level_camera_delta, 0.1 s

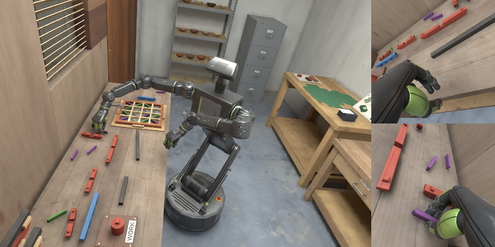R -410 961 1274, 0 100 1, -35 1 -94, 6, tips 14 36 124, 24 56 126, 6 58 125, -10 41 63, -21 40 56. L 44 891 1103, 1 100 0, 95 -1 32, 16, tips 15 -32 125, 24 -63 126, 6 -63 125, -10 -40 66, -21 -39 60. Base. Camera 984, 8 54 83, 99 -14 0

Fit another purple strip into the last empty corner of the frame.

R499476499500500500494t501508498i499496499m500497499r500500497l501500499 L500500500500500500501t500499500i500500500m500500500r499500500l500500500 B500500500
